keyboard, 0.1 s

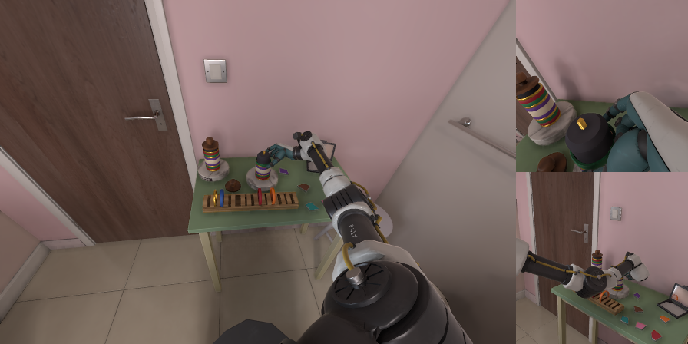R 59 527 690, -79 59 -16, -20 -1 98, 49, tips 15 3 125, 14 90 125, 6 45 63, -10 43 56, -22 42 51. Head -41 38. Camera 650, 3 66 75, 100 -4 0

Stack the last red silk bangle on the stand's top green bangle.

> r5 z7 middle 0 0 2 ring 0 -1 2 little 0 -1 1
